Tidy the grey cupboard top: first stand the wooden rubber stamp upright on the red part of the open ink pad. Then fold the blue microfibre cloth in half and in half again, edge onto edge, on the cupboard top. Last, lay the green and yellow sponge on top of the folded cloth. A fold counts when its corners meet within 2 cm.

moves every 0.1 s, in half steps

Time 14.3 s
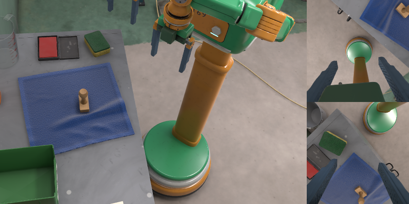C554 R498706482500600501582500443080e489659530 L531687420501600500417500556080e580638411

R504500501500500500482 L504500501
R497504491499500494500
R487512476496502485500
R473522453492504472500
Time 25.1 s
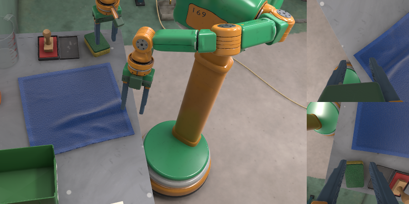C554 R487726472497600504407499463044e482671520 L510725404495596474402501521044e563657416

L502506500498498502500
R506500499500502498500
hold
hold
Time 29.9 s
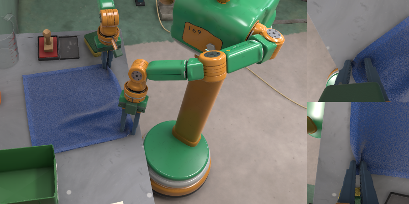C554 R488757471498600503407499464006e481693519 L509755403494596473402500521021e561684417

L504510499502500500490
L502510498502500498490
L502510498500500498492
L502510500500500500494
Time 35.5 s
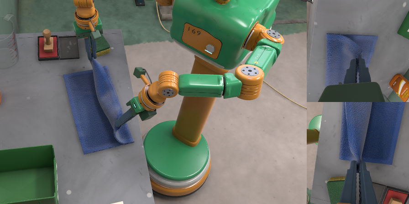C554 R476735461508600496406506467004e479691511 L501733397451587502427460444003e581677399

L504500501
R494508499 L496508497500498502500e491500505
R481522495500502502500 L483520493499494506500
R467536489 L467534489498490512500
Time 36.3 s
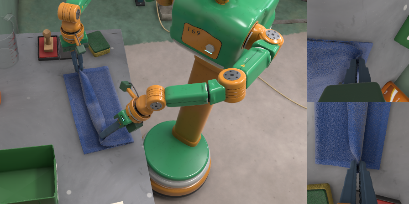C554 R464748456507600496406505467004e478695507 L489746392443582495438453438003e574685403

R477532492 L477530492499494508500
R484522496 L484520496497496506500
R494510497 L496508499
L504502501500498502500
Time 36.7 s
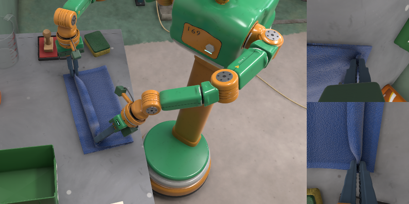C554 R461752455505600495405503468004e478697505 L486750391441580493440450437003e571690405

hold
hold
L504498503500500500500
R502498500500500500532 L502500502500500500533
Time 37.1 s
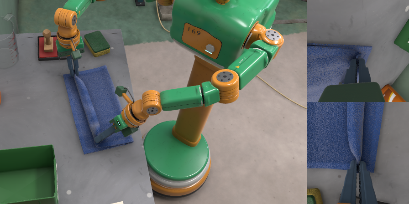C554 R461752455505600495405503468006e478697506 L486750391440580493441450437005e571690405

hold
hold
L506498501
hold
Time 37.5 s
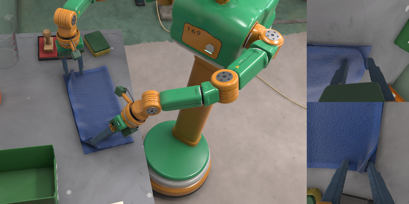C554 R461752455505600495405503468036e478697505 L486750391440580493441450436036e571690405

hold
R504498503 L504496503
R504484503 L504484503
R504468501 L504468503
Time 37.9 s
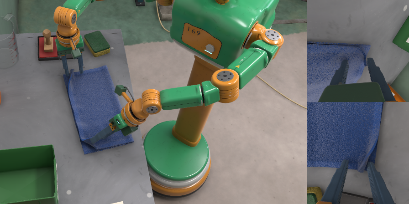C554 R461750456505600495405503468036e478696506 L486748391440580493441450436036e571689405

R504452499 L506452501
R504444501 L504444501
R504452501 L504452501
R504466501 L504466501
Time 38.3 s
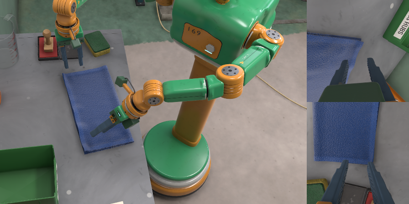C554 R461740455505600495405503468036e478694504 L486738391440580493441450436036e572684405

R504482501 L504480501
hold
hold
L504500503
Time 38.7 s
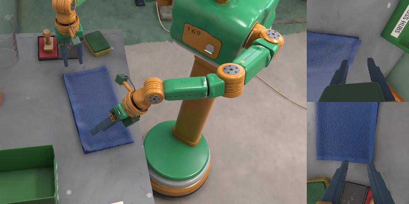C554 R461738455505600495405503468036e478693503 L486736391440580493441450436036e572682405

hold
hold
hold
L506500503
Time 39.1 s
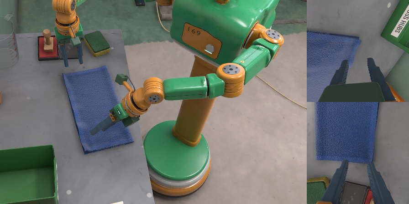C554 R461738455505600495405503468036e478693503 L486736391440580493441450436036e572682405

hold
L504498503
hold
hold
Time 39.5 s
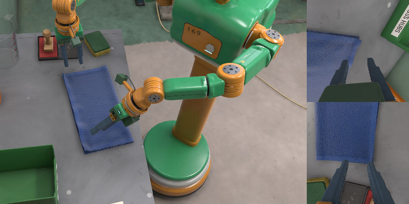C554 R461738455505600495405503468036e478693503 L486736391440580493441450436036e572682405

R508498487496508499504 L512500504495510495504
R513496470494518497500 L517498505489522490500
R518496448490532498500 L525498506484534485500
R523496429488542498500 L533500509481544481500
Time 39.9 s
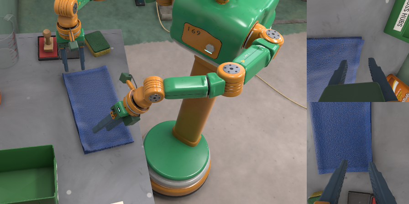C554 R463738447504599489401503484040e477694500 L489736392446584497426451453040e572682405

R525498417486546500500 L537500508477552478500
R525498413486548500500 L535502507473554480500
R526500411486548502500 L535504507472556482500
R526502411485546504500 L533504507472556484500
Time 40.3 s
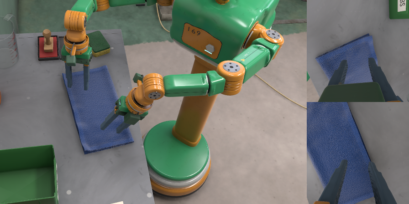C554 R468738429498598479402502518040e478695490 L496736394458591499409458496040e571681406

R525506413485544506500 L531504507472556488500
R525506415485546506500 L532506505469558489500
R523506418487544506500 L530508503469556489500
R522508422487542508500 L526508504471556492500
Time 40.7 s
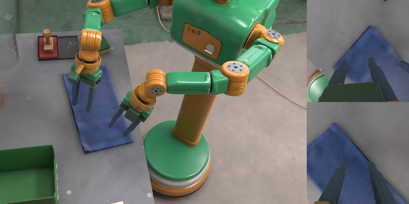C554 R472739411486595472412501548040e482697478 L501738394464593495414470542040e573679404

R519510426488542510500 L524508504470556495500
R519510430490540511500 L522510503470556497500
R520510436491538509500 L520510503470556499500
R519512440491538509500 L517510505469556501500
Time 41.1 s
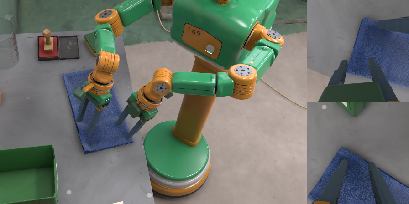C554 R476741396472592472429501571040e489697465 L505740394462592489439485578040e578678401

R516512448492536511500 L516510504471554504500
R515510456494532511500 L514510504475550504500e524498487
R511508469497526508500 L510508503481538505500
R507506481497516506500 L508504503487526504500
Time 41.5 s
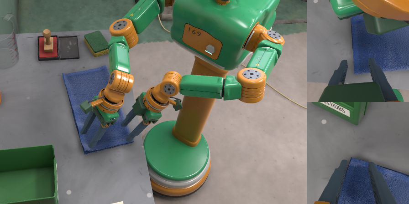C554 R478743387461589476446499584040e500696453 L507742395455588487468498595040e583678398

R503502492497508504500 L506502503494512501500
L501500504
L499500504500500500500
hold
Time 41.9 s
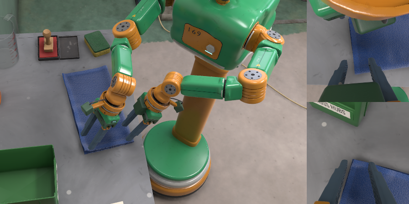C554 R478743386460588476448500585040e503695452 L507742395455588487471500596040e584678398

hold
hold
hold
R503498507
